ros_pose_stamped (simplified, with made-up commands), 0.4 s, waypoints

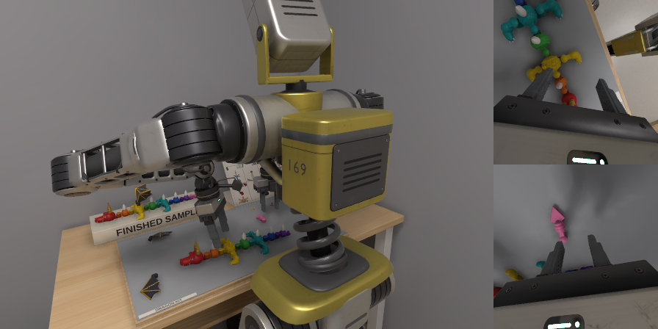R 392 -175 72, 0 0 -100, -21 -98 0, 43. L 261 89 103, -14 -16 -98, -76 65 0, 78. Base. Camera -405 377 516, 83 -48 -27, -51 -86 -4
right_pose: {position: {x: 0.3925, y: -0.1752, z: 0.0717}, orientation: {x: 0.995, y: -0.103, z: 0.001, w: 0.000}}
right_gripper: {position: 0.0428}
left_pose: {position: {x: 0.2615, y: 0.0885, z: 0.1029}, orientation: {x: 0.414, y: -0.904, z: 0.045, w: 0.098}}
left_gripper: {position: 0.0777}
base: {forward: 0.0000, left: 0.0000, turn_left: 0.000}

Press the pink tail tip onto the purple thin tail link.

right_pose: {position: {x: 0.3950, y: -0.1477, z: 0.0693}, orientation: {x: 0.995, y: -0.103, z: 0.001, w: -0.001}}
left_pose: {position: {x: 0.2567, y: 0.1847, z: 0.0999}, orientation: {x: 0.689, y: -0.709, z: 0.106, w: 0.112}}
